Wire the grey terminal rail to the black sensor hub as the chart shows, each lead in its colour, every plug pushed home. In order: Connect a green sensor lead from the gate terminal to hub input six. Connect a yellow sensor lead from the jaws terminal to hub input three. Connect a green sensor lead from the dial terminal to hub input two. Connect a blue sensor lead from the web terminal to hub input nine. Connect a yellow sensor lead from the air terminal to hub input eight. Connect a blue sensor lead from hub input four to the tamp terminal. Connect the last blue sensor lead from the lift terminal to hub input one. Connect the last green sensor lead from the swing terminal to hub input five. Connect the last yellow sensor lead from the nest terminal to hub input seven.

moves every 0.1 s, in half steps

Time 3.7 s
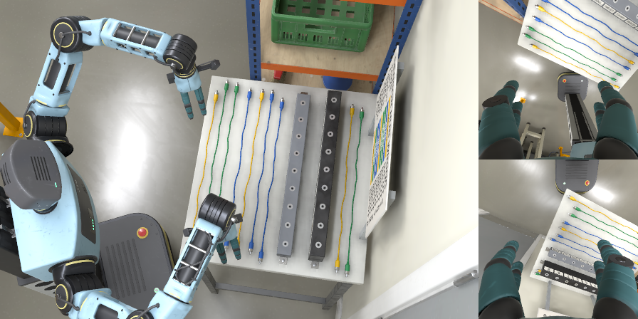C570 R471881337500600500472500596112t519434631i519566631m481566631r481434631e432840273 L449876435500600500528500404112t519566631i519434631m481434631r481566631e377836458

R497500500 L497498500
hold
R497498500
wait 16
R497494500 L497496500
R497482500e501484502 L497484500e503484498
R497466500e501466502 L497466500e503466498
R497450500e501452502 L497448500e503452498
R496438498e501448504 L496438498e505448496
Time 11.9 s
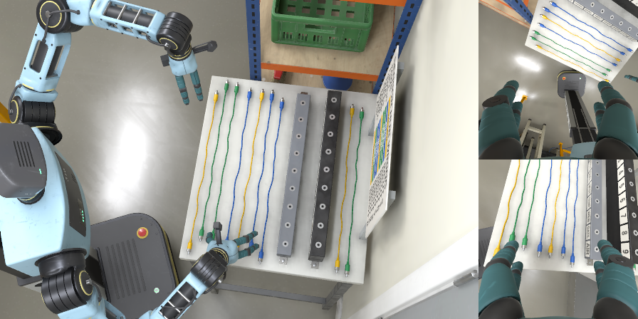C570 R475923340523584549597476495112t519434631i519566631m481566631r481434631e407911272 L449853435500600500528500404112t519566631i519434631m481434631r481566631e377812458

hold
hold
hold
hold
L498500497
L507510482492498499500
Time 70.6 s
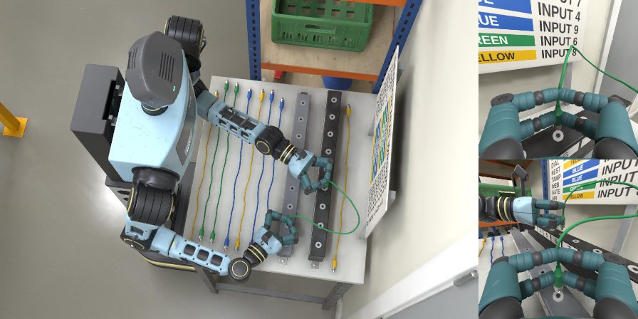C570 R518934360569505572572498431000t519495606i519505607m481511607r481489607e409920349 L546921380579505438438501421000t519506608i519495608m481490607r481510607e440922458

hold
hold
R498498501
hold
hold
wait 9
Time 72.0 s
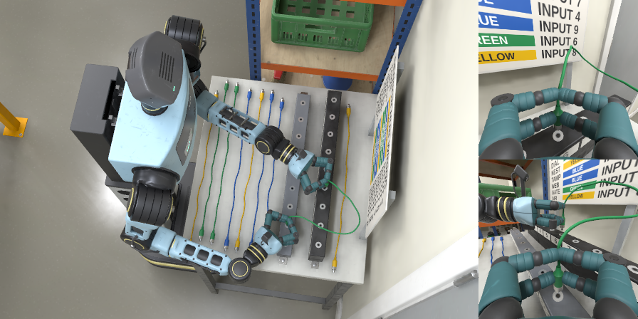C570 R518933360569505572572498431000t519495606i519505608m481511607r481489607e409920349 L546921380579505438438501421000t519506608i519495608m481490607r481510607e440922458

hold
R498498501
hold
R498504501 L497502502
R498508504 L495506504
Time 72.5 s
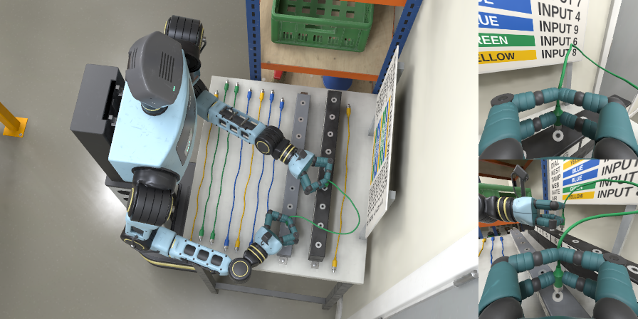C570 R518934360569505572572498431000t519495606i519505608m481511607r481489607e409920349 L546921380579505438438501421000t519506608i519495608m481490607r481510607e440922458

R498510504 L495508504
R500508503 L495508504
R498508501 L497508502
R498508501 L498508501
R498508501 L498508501
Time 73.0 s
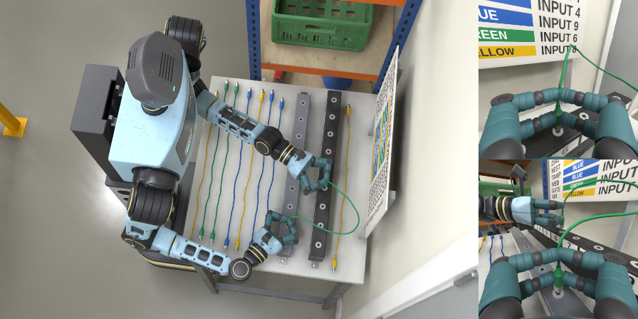C570 R518936361569505572572498431000t519495606i519505608m481511607r481489607e410920349 L545923381579506438438501421000t519506608i519495608m481490607r481510607e439922459

R498508501 L498508501
R498510501 L497510502
R498508501 L498510501
hold
R498504501
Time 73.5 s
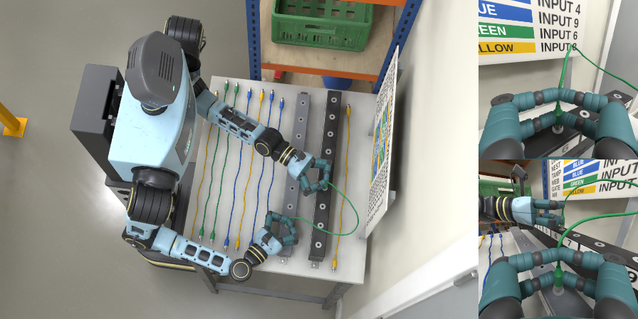C570 R518938361569505572572498431000t519495606i519505608m481511607r481489607e410920349 L545925381579505438438501421000t519506608i519495608m481490607r481510607e440922459

hold
hold
hold
R498506501 L498508504
R498510501 L498512504
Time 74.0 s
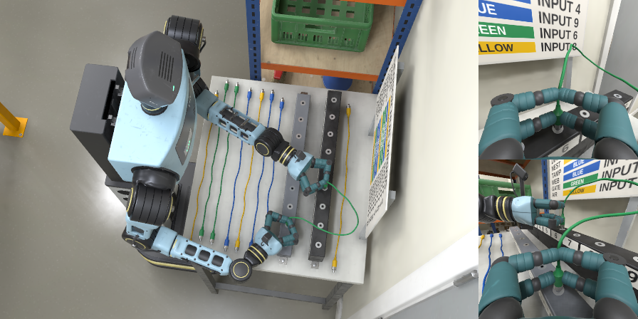C570 R518938361569505572572498431000t519495606i519505608m481511607r481489607e410920349 L545925381579505438438501421000t519506608i519495608m481490607r481510607e440922459

R498514501 L497514502
R500514500 L498516501
R500516500 L498518501
R500516500 L501518502
hold
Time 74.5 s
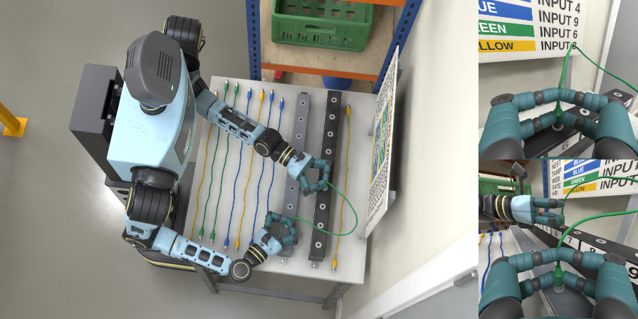C570 R518940361569505572572498431000t519495606i519505608m481511607r481489607e411921349 L545926381579505438438501421000t519506608i519495608m481490608r481510607e440922460

hold
hold
Lr500481481
hold
R497506500 L498506501
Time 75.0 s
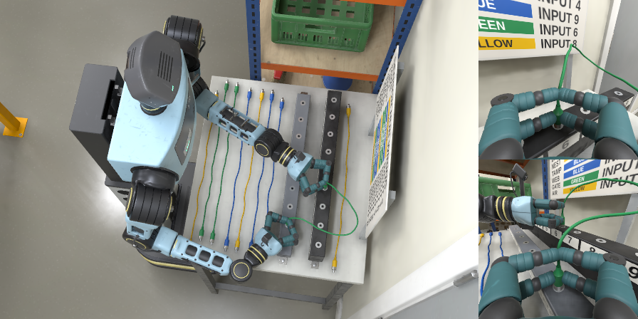C570 R518940361569505572572498431000t519495606i519505608m481511607r481489607e411921349 L545927381579505438438501421000t519506608i519495608m481490608r481510607e441922460

R497502500 L498502501
Rt500508493i500485484m500482485r500517485 Lt500489490i500516483m500517484r500484485
Rt500499499i500496494m500492494r500507494 Lt500499497i500504493m500507494r500494494
Rt500489502i500509500m500504500r500496500 Lt500510501i500491500m500495501r500505501
R498502501t500487503i500513501m500507501r500493501 L498502501t500512502i500487501m500492502r500508502
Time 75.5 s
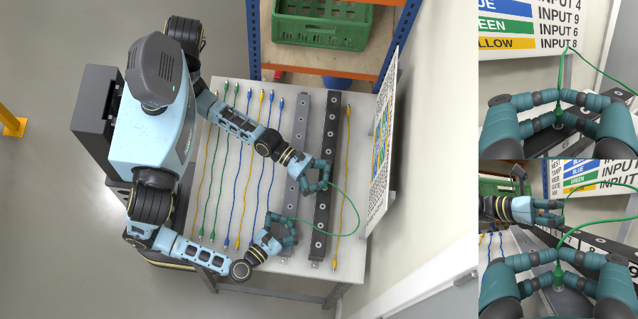C570 R518940361569505572572498431003t519490606i519509607m481513608r481487608e410921349 L545927381579505438438501421002t519510607i519492607m481489608r481512607e440922460

Rt500487504i500514502m500507502r500493502 Lt500512502i500487502m500491501r500509502
Rt500494502i500512502m500506502r500494502 Lt500506501i500492501m500493501
Rt500499501i500504501m500502501r500498501 Lt500502500m500497500r500503500
Ri500499500
R491496494m500499500 L490496510m500501500r500499500
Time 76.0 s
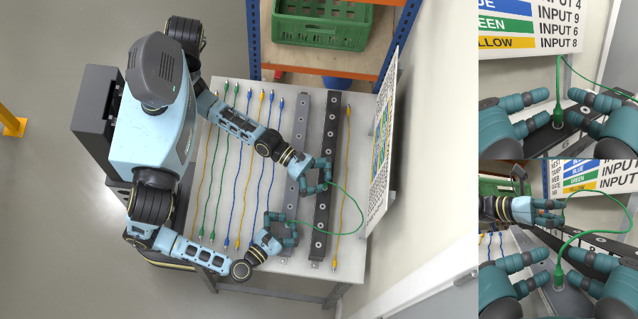C570 R518940361569505572572498431022t519482609i519519609m481519609r481481609e410921349 L545927381579505438438501421021t519519609i519482609m481481609r481519609e440922460

R481492481 L479492518
R469478471495500504500 L464482529502500503500
R460462462490500507500t500498500i500501500m500501500r500499500 L454470539505500506500t500501500i500499500m500499500r500501500
R466454463484498509500 L459464545514500509500e454492521
R482452471480496510500t500498500i500502500m500502500r500498500 L472468553527500513500t500502500i500498500m500497500r500503500e466494515
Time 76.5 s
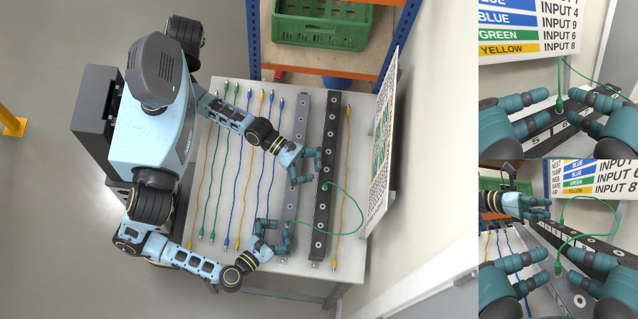C570 R511933353569513572573497431023t519480609i519519609m481519609r481481609e404918345 L537922388578513439438503422022t519519609i519481609m481481609r481519609e431921464

R500458480480496510500t500498500i500503500m500503500r500498500 L488476555535498514500t500502500i500498500m500497500r500503500e480496503
R511464485481496509500r500498500 L498484558539496513500t500502500i500497500
R515470489481496509500t500497500i500503500m500503500r500497500 L504486556542496514500t500503500i500497500m500497500r500503500
R517472493480496507500 L504490556542494514500
R518474494482496506500t500497500i500503500m500503500r500496500 L506490555541492512500t500503500i500497500m500497500r500503500
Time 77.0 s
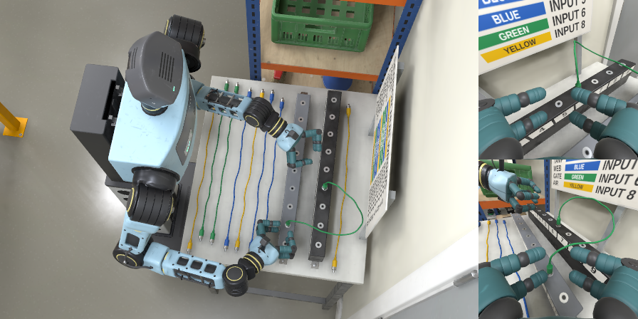C570 R514926350565529570575492435029t519477609i519522609m481523609r481477610e405917336 L537919401577539449439521423029t519523609i519477609m481477609r481523609e430921464

R518476494482496506500r500498500 L507492554543490511500
R518476494482496506500t500497501i500503501m500503501r500497501 L507494554543488511500t500503501i500497501m500497501r500503501
R519478496482496506500t500499500i500502500m500502500r500499500 L508494556543486511500t500501501m500498501r500502501
R521478495482496506500t500497502i500503502m500503502r500497502 L510496557543486511500t500502502i500497502m500497502r500503502
R522478496482496506500t500499501m500502501r500498501 L511496559541486512500t500501501i500499501m500499501r500501501
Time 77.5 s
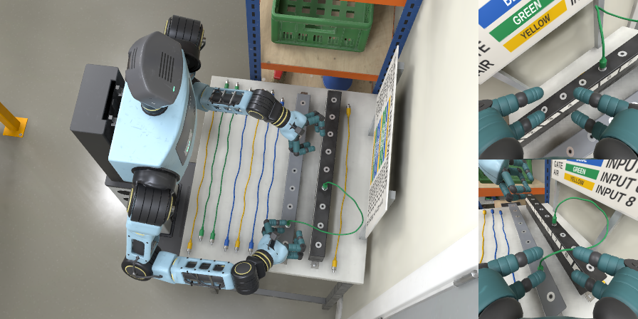C570 R518921348560542567578487439036t519474611i519526610m481526610r481474611e412917328 L539919414577558472443541428036t519526611i519474610m481474610r481526610e435922460

R522478494480496507500t500497503i500503503m500503503r500497503 L512496561542488514500t500503503i500497503m500497503r500503503
R525480494477496509500t500499501i500501501m500501501r500498501e547494466 L514496564539488513500t500501501i500499501m500499501r500501501
R525482494474496509500t500494505i500506505m500506505r500494505 L517498564537490513500t500506505i500494505m500494505r500506505
R525484494474496509500t500498502i500502502m500502502r500498502 L519500563534492512500t500502502i500498502m500498502r500502502
R525486494474496509500t500492506i500509506m500509506r500492506 L521500559531496515500t500508506i500491507m500491507r500509507
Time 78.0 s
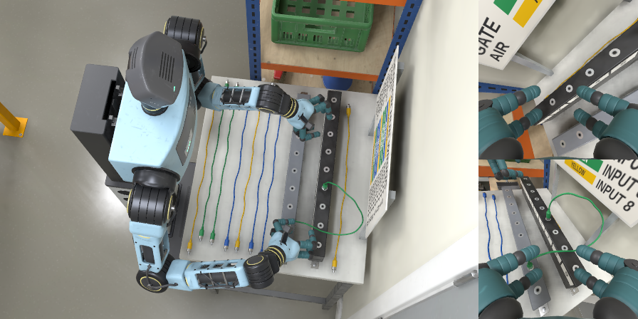C570 R524918346555558560581481445045t519469615i519531614m481530614r481469615e423915319 L543919429571570496443555438045t519531615i519470614m481470614r481530614e445922458

R524488492474496509500t500496503i500504503m500504503r500496503 L521500556525500514500t500504502i500496503m500496503r500504503
R526492491473494510500t500492508i500509508m500509508r500491508 L523500552521506515500t500508508i500491509m500491509r500509509
R526496491473494510500t500496504i500504503m500504503r500496503 L524502550516510515500t500504504i500496503m500496503r500504503
R526498491473496510500t500495509i500507510m500507510r500493510 L526504546513516518500t500504509i500493510m500493510r500507510
R526502491473496510500t500497505i500503505m500503505r500497505 L526506543510520517500t500503505i500497504m500497504r500503504e552494524
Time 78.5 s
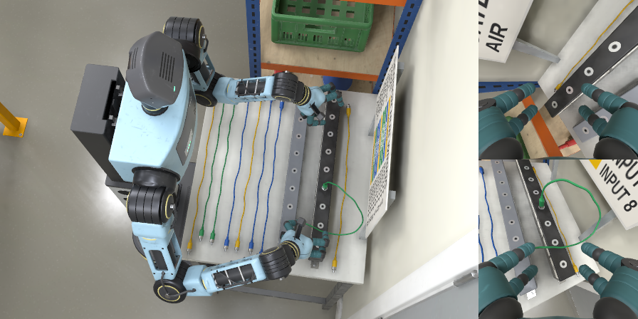C570 R531917344547574548585477452064t519460625i519540624m481540624r481460624e435911312 L549920440562578502432555451063t518540624i519460624m481460624r481540624e455922460

R525504490471496511500t500495508i500506509m500506509r500494509 L527506540507524520500t500505508i500494509m500494509r500506509
R525506490470496510500t500498504i500502505m500502505r500498505 L529508536505528521500t500503504i500498504m500498504r500502504
R528508487468494511500t500494504i500506505m500506505r500494505 L531508536504530522500t500506504i500494505m500494505r500506505
R529512486468494511500t500498501i500502502m500502502r500498502 L535510534505532524500t500502501i500498502m500498502r500502502
R536514481467494509500t500494501i500506501m500506501r500494501 L540510538508532524500t500506501i500494501m500494501r500506501
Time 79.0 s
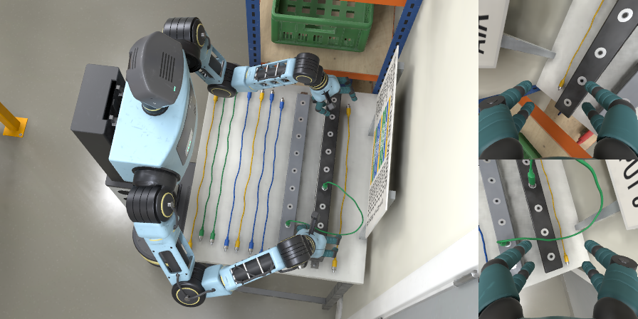C570 R537920340538588530589475462077t519454631i519546631m481546631r481454631e448905309 L556922447547588494414543471076t518546631i519454631m481454631r481546631e468919466

R542518479464492509500t500499500i500501500m500501500r500499500 L547512537510534525500t500500501i500500501m500500501r500500501
R555524470464490509500t500495500i500505500m500505500r500495500 L560516538514532522500t500505500i500495500m500495500r500505500
R569532462464486509500 L576522536515530521500
R578546458467484509500 L584534530517526517500
R582560460468484511500 L587548521517522513500i500498500m500498500r500502500
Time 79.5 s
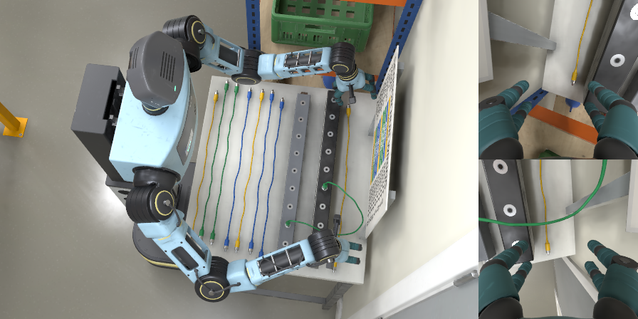C570 R552928332528596509594474478086t519449631i519551631m481551631r481449631e463898311 L572928455529596495404529498086t518551631i519449631m481449631r481551631e486909471

R566574475474488512500 L566568506511518509500
R541584492479494513500 L539584489506516508500
R519578509487498512500 L511584475501516509500
R507566520493500510500 L496572461501514509500
R499548523497500510500 L488550457503512508500
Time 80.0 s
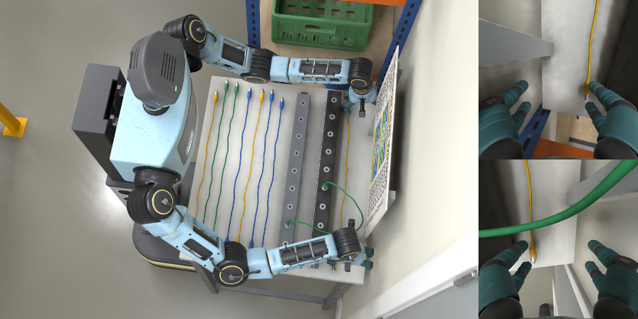C570 R560945331517598498597483485087t519448631i519551631m481551631r481449631e474895320 L579946451520598496403520511087t518551631i519448631m481448631r481552631e493903468

R498532521500500507500 L488532459505510506500
R498518514 L490516473
L495506486
L498500497500502500500
hold
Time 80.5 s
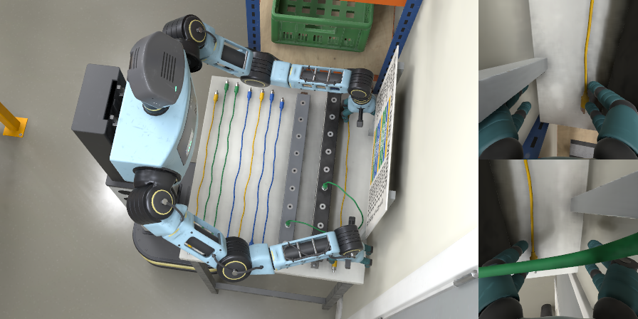C570 R560949333515599498598485485087t519448631i519551631m481551631r481449631e476895323 L578949446517599497403517515087t518551631i519448631m481448631r481552631e494903465

hold
R498500501500500503500t500499500i500501500m500501500r500499500 L496502501501500502500t500502500i500499500m500499500r500501500
R497504502t500498500i500502500m500502500r500498500 L496504501501500504500t500505500i500495500m500496500r500504500
R497506502501502504500 L496506501499498506500
R494508502502500506500t500498500i500503500m500503500r500497500 L496506501500498507500t500504500i500495500m500495500r500505500
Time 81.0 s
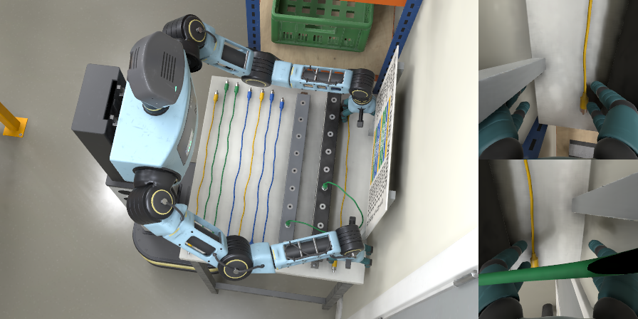C570 R560950333512599498598487484090t519447631i519553631m481553631r481447631e476895324 L577950446514599497402514515095t518556631i519445631m481445631r481555631e495902465

R494510502501500509500 L496510501501500509500t500503500i500496500m500496500r500504500
R494512502500500510500t500498500 L494514499503500510500t500503500i500497500m500496500r500504500
R496512501500500510500t500499500 L496514501501500512500
R496512501500500507500t500501500i500498500m500498500r500502500 L496512501501500509500t500499500i500501500m500501500r500499500
R497508500t500506501i500492501m500492501r500508501 L496508501500500507500
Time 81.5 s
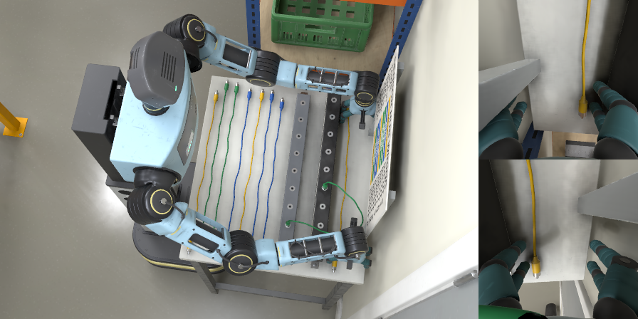C570 R559953333505600499599495484092t519446631i519554631m481554631r481446631e479893327 L577953446506600499401506515100t518558631i519442631m481442631r481558631e498899464

R500502500500500497500t500504500i500497500m500497500r500503500 Lt500496500i500504500m500504500r500496500
R503496500500500493500t500507501i500489501m500489501r500511501 L497498500500500500500t500493502i500511502m500510502r500490502
R503496500499500491500t500502500i500499500m500499500r500501500 L498498501500500497500t500483502i500525502m500524502r500476502
R504496499499500491500t500505500i500491500m500491500r500509500 L501498502499500496500t500473500i500540498m500540498r500460498
R502496499499500491500t500501499i500501499m500501499r500500499 L501498502498500494500t500467496i500547490m500547490r500451490
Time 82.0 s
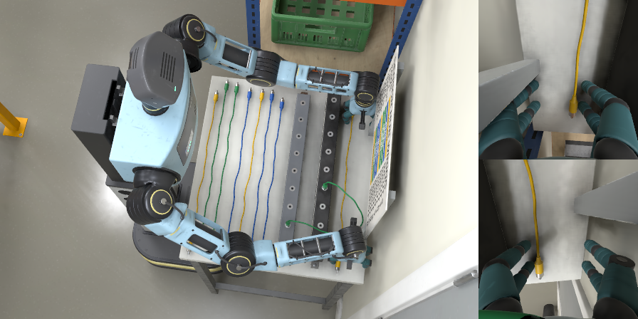C570 R560953333510599498598489485075t519453632i519545632m481545632r481455632e478894326 L577953446506600499401507515049t518536632i519471632m481470633r481532633e498898463

R503496500499500491500t500505500i500491500m500491500r500509500 L503500500499500491500t500477495i500534490m500534490r500463490
R503496500497500490500t500509500i500485499m500485499r500514499 L503496500499500491500t500517500i500474500m500474500r500525500
R504498499499500488500t500501500i500501500m500501500r500499500 L503496500500500490500
R503498500498500487500t500500498i500503498m500504498r500497498 L504494499499500488500t500521501i500465504m500462503r500539503
R502500499499500488500t500500499i500502500m500502500r500498500 L503498498498500487500t500508499m500484499r500516499
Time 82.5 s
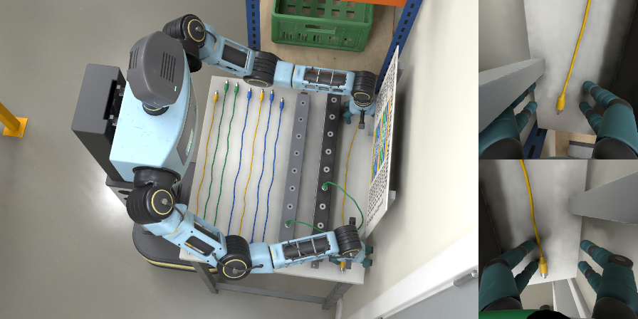C570 R562952333519598497597481485067t519457631i519541631m481541631r481459631e476896324 L579953446514599498402514515071t518545631i519457631m481455631r481545631e496901464

R502502499497500490500t500506500i500492499m500491499r500509499 L504498499498500487500t500501499i500498499m500498499r500501499
R502502499499500491500t500515499i500479497m500478497r500521497 L504500499498500487500t500494500i500508500m500510500r500490500
R503504500499500491500t500522496i500468491m500468491r500533491 L504502499498500487500t500486500i500520499m500521499r500478499
R504504499499500491500t500530490i500458481m500459481r500542481 L504504499497500490500t500476498i500533493m500534493r500465493
R502502499499500491500t500519492i500472486m500473486r500528486 L503506500497500490500t500470493i500541484m500542484r500458484
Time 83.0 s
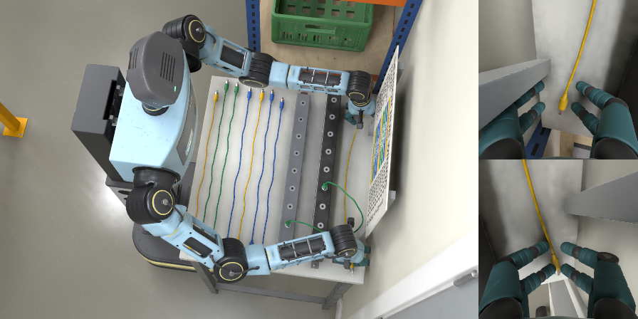C570 R563953333525597496595474485003t519485625i519504621m481506621r481494621e473898323 L580953446523597496404523515034t518528630i519478629m481478628r481522628e493904465

R500502500499500491500t500509494i500488491m500488491r500512491 L501504502499500488500t500473491i500537481m500537481r500463481
R498502501499500491500t500481495i500522493m500519489r500481489 L500502500500500490500t500487493i500518488m500518488r500482488
R498504501500500493500t500480494i500529500m500526496r500474496 L499502498499500491500t500523498i500471498m500474497r500526497
R500506500500500493500t500499492i500512497m500508495r500492495 L500504500499500491500t500515487i500472495m500480491r500520491
R502508499499500491500t500507490i500504494m500501494r500499494 L500506500499500491500t500517492i500470498m500475496r500525496
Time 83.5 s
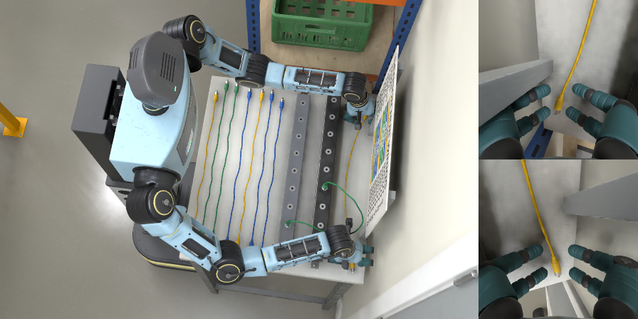C570 R564954333531595495594468485027t519476616i519520615m481522615r481478615e471900322 L581954446530595495406530514032t519527618i519478616m481478616r481522616e490906466

R502506499499500491500t500499495i500507497m500505497r500495497 L501506502499500491500t500500489i500492492m500493492r500507492
R500506500500500493500 L500506500499500491500t500501498i500496498m500496498r500505498
R498506501499500496500t500498498i500503498m500502498r500498498 L500508500499500491500i500499499m500499499
R498506501t500498499i500503499m500503499r500497499 L500508500t500497498i500504498m500504498r500496498
R498504501t500500498i500501498m500500498r500500498 L500508500t500498498i500502498m500502498r500498498
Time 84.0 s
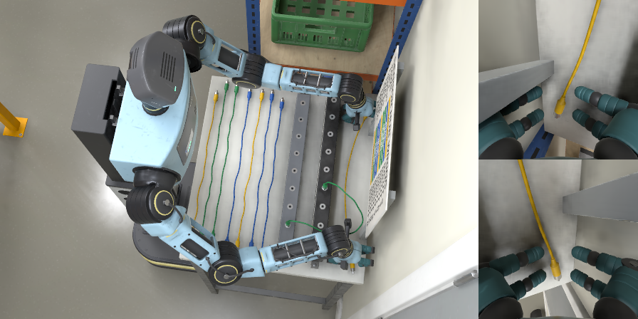C570 R564956332535594494592465485034t519475610i519525611m481525611r481475611e469901321 L582956445535593494408536514037t519527612i519473612m481473612r481527612e487908467

R498504501t500501499i500498499m500498499r500502499 L498506501t500494497i500509496m500508496r500491496
Rt500501499i500499499m500499499r500501499 L498504501t500499498i500501498m500500498r500499498
R496504501501500502500t500504498i500495497m500495497r500505497 L496504501t500497498i500504498m500504498r500496498
R494504499502500506500t500502500i500499499m500498499r500502499 L496504501501500502500t500494496i500507495m500507495r500493495
R493504500501500512500t500502499i500495498m500495498r500505498 L494506502501500509500t500499499i500500499m500500499r500500499
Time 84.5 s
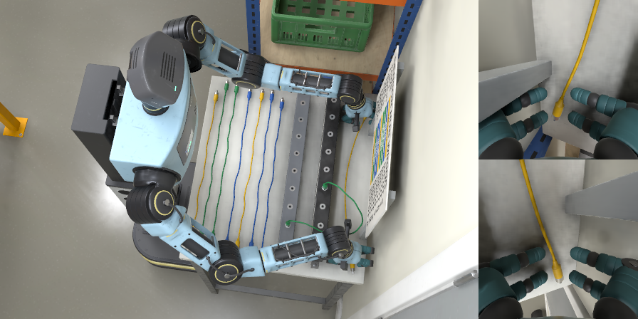C570 R564957332533594495593467485029t519477609i519522609m481522609r481478609e470901322 L581957446535594495407535514024t519521608i519481608m481480608r481520608e487909467

R491504501502500516500t500500501i500500501m500500501r500500501 L493506500502500516500i500500501m500501500r500499500
R490506503504500522500t500502499i500496499m500497499r500503499 L491506501503500520500t500500502i500498502r500502502
R490504503503500525500t500504501i500498501m500498501r500502501 L488506501504500526500t500497501i500502501m500502501r500498501
R490504503504500529500t500504498i500494497m500494497r500506497 L487504502505500531500t500497499i500505498m500505498r500495498
R488504504504500529500t500502501i500499501m500499501r500501501 L487504502505500531500t500493495i500512493m500512493r500488493
